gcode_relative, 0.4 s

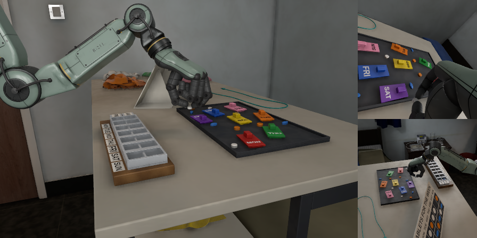R 621 -86 53, 1 0 -100, 81 -58 1, 0, tips 22 41 128, 25 67 131, 8 54 76, -13 50 68. Base. Camera 448 -745 230, 20 94 -29, 98 -22 -3

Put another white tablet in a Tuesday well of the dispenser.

G91 G1 X-58.3 Y-4.1 Z5.9 A-0.3 B0.2 C16.2 S0.0
M100 (thumb) 0.4 0.1 1.1
M100 (ring) 0.0 1.2 -0.6
